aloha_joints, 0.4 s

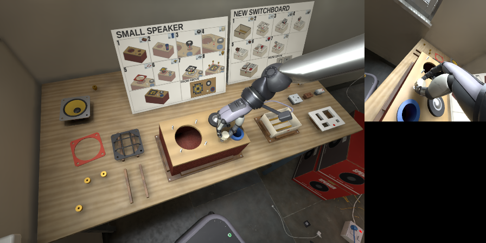R joints 144 40 6 115 7 -32 -82, 403 -141 155, -23 12 -97, 46 89 0, 9, tips 13 25 104, 13 55 105, 5 38 53, -9 36 47. Torso joints 818. Base. Camera 308 150 630, 36 -38 -85, -60 -79 9
[2.517, 0.699, 0.100, 2.010, 0.118, -0.566, -1.435, 0.11, 0.013, 0.025, 0.104, 0.013, 0.055, 0.105, 0.005, 0.038, 0.053, -0.009, 0.036, 0.047, 0.818, 0.000, 0.000, 0.000]

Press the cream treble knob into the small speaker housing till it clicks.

[2.482, 0.716, 0.112, 2.010, 0.111, -0.535, -1.457, 0.00, 0.015, 0.042, 0.099, 0.016, 0.037, 0.099, 0.005, 0.037, 0.054, -0.009, 0.036, 0.047, 0.818, 0.000, 0.000, 0.000]
